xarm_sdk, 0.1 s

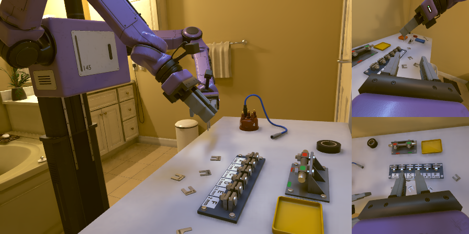R 599 -131 175, 66 11 -75, 16 -99 -1, 27. L 520 8 143, 31 -95 -10, -95 -31 0, 53. Camera 827 -672 328, -49 83 -26, 87 49 -9
right.set_servo_cartesian([599.3, -130.7, 174.8, -179.3, -41.8, 8.4])
right.set_gripper_position(244)
left.set_servo_cartesian([520.4, 7.8, 142.5, -177.3, -84.3, -74.7])
left.set_gripper_position(482)

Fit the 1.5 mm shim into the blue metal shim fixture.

right.set_servo_cartesian([643.2, -166.4, 148.7, -179.3, -41.8, 3.4])
right.set_gripper_position(1)
left.set_servo_cartesian([510.3, 36.0, 152.4, -179.9, -74.5, -68.0])
left.set_gripper_position(645)
